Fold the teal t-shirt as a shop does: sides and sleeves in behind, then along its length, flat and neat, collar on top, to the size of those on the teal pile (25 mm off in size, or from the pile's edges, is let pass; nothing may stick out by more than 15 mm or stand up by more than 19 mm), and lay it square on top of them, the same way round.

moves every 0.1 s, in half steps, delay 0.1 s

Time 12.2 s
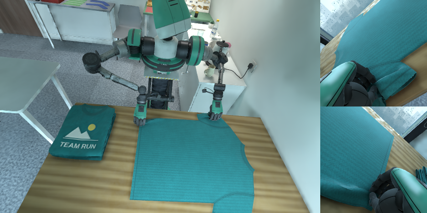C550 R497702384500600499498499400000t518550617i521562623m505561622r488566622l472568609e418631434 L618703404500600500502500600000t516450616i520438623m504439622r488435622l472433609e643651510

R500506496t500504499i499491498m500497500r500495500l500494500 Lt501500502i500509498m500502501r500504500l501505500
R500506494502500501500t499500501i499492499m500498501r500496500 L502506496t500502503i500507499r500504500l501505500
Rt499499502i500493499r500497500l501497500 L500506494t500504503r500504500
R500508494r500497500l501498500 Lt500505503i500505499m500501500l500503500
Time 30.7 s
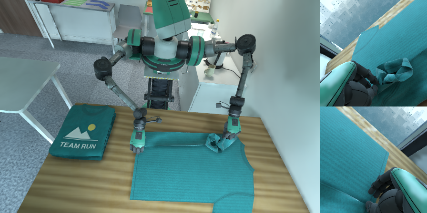C550 R498698337500600500498500400014t515532624i521561625m504560625r488561622l472564609e438629419 L622682356500600500502500600000t517447618i523440626m502445624r488449622l473447609e639589450

L517454481m503512494r500501500e512508513
L514456476l500501500e508508507
L513462473e502506496
L514470471t504471479m500513493e497506490
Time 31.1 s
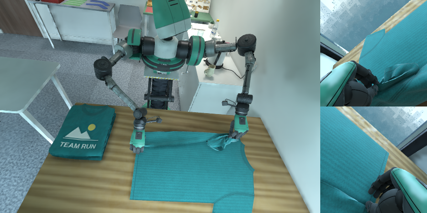C550 R498698337500600500498500400014t515532624i521561625m504560625r488561622l472564609e438630419 L625674352500600501502499600000t518447619i524440626m505445625r488450622l473448609e641591451

L511472468
L509476467
L507480468m502513493
L506486474
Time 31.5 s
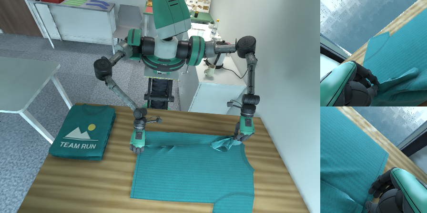C550 R498698337500600500498500400014t515532624i521561625m504560625r488561622l472564609e438630419 L627668345500600501502499600000t517447619i523440626m503445625r488450622l473448609e639592448

L504492484
hold
L500498500498500499500
hold
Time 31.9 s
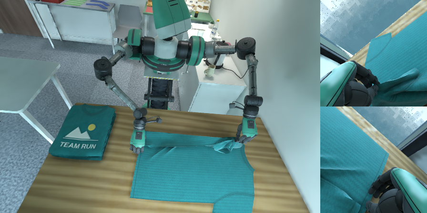C550 R498698337500600500498500400014t515532624i521561625m504560625r488561622l472564609e438630419 L628668343500600501502499600000t518447619i524440626m505445625r488450622l473448609e639592446

hold
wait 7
R504494506t500498500i500502500m500503500r500503500l500502500
R510488513t500497500i500503500m500504500r500504500l500503500
R514482519t500495500i500505500m500506500r500506500l500505500
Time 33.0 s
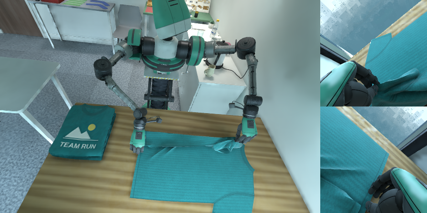C550 R499698338500600500498500400016t515531624i521562625m504562625r488563622l472565609e438629419 L628668343500600500502500600000t518447619i524440626m505445625r488450622l473448609e639592447

R514482523t500497500i500503500m500503500r500502500l500503500
R517486527t500494500i500506500m500506500r500506500l500506500
R518492531t500498500i500502500m500502500r500502500l500503500
R517498537t500493500i500507500m500507500r500507500l500507500
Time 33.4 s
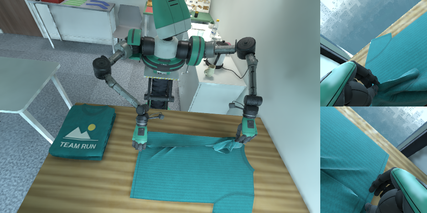C550 R502695342500600500498500400026t515526624i521567625m504568625r488568622l472570609e436628420 L628668343500600500502500600000t518447619i524440626m505445625r488450622l473448609e639592447

R517500542t500497500i500502500m500502500r500502500l500502500
R516502541t501492500i500507500m500507500r500507500l500507500e492492503
R513504536t501494500i500506500m500506500r500506500l500506500
R509510525
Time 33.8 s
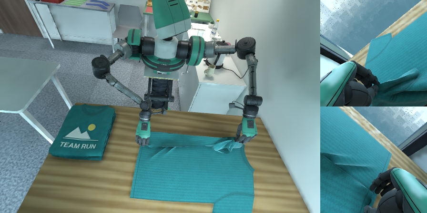C550 R505695350500600499498499400038t515520624i521573625m504573625r488574622l472576610e435627420 L628668343500600500502500600000t518447619i524440626m505445625r488450622l473448609e639592447

R505516515t500497500
R501520507
R503520503
R502514501
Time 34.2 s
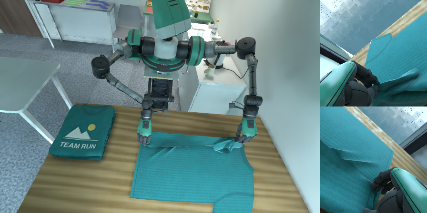C550 R506698353500600500498500400046t515517624i521577625m504577625r488578622l472580609e435629420 L628668343500600500502500600000t518447619i524440626m505445625r488450622l473448609e639592447

R500504500
hold
hold
R500500500
R500504500
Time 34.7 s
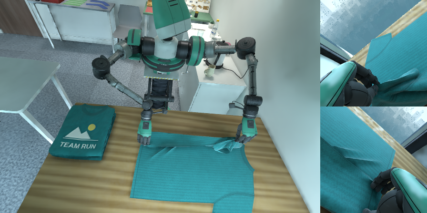C550 R506699353500600500498500400046t515516624i521577625m504577625r488578622l472580609e435629420 L628668343500600500502500600000t518447619i524440626m505445625r488450622l473448609e639592447

R500506500
R499506502
R499506502 L500498500
R499506502
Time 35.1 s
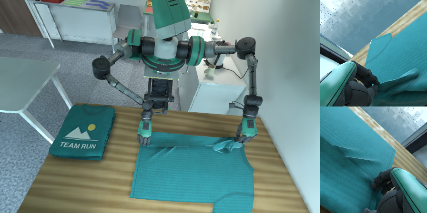C550 R506701353500600500498500400046t515516624i521577625m504577625r488578622l472580609e435630420 L628668343500600500502500600000t518447619i524440626m505445625r488450622l473448609e639592447

R500506500
hold
Rm500501501
hold
hold
Ri501501500
Rt500501501
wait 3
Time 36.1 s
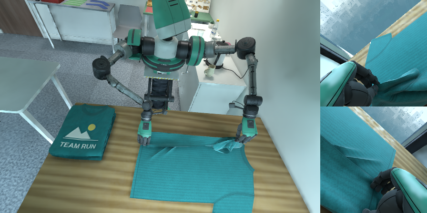C550 R506701353500600499498499400046t515516625i521577625m504577625r488578622l472580609e435630420 L628667343500600500502500600000t518447619i524440626m505445625r488450622l473448609e639592447

R497504501 L499504493
Rm500502501 L498508484
R495504502t499500499 L496512479
R495504502t499500499 L494514478
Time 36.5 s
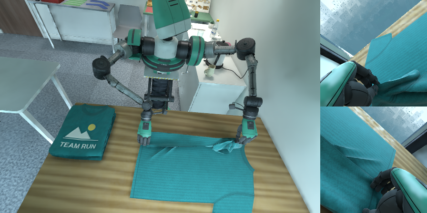C550 R506701353500600499498499400046t515517625i522577625m504577626r488578622l472580609e435630421 L627669340500600500502500600000t518447619i524440626m505445625r488450622l473448609e638593444

R493504501i499500500 L494514478
R493504501m499501500 L494514478
R490504503 L493516480
R490504503 L492518482
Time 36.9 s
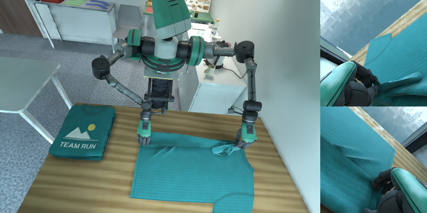C550 R505701354500600499498499400046t515517624i521578625m504578625r488578622l472580609e434630421 L626672336500600500502500600000t518447619i524440626m505445625r488450622l473448609e635595439

R490504503 L493520486
R490504503t499499500 L493520491
R490502503 L493522495
R490502503 L496522500
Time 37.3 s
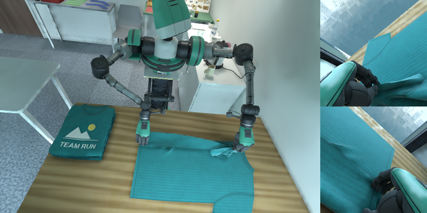C550 R504701354500600499498499400046t515517624i521578625m504578625r488578622l472580609e433629422 L624677334500600500502500600000t518447619i524440626m505445625r488450622l473448609e634597436

R490504503 L495522507
R492504503 L493524512
R491504505i501499501 L491524518
R490502504m500500501 L492524520
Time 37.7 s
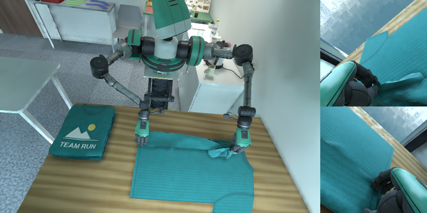C550 R502701354500600499498499400046t515517624i521578625m504578625r488578622l472580609e432629422 L623682336500600500502500600000t518447619i524440626m505445625r488450622l473448609e633597436

R490502503m501500500 L492524519
R490504503t500499501 L493524517
R490504503 L495524513e495496496
R490504503i500500499 L495524511e494498493
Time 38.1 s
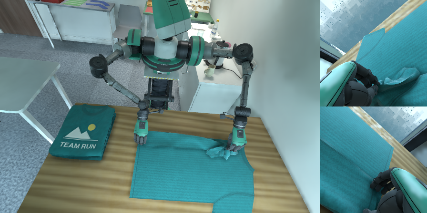C550 R501701354500600499498499400046t515516625i522577626m505578625r488578622l472580609e431629423 L622687339500600500502500600000t518447619i524440626m505445625r488450622l473448609e633596436

R490504503t500499500 L496526509e492498493
R492504503i499500499m499500500 L497526507e494502493
R492504503 L496522505e496504494
R492504503 L498522506e496504494
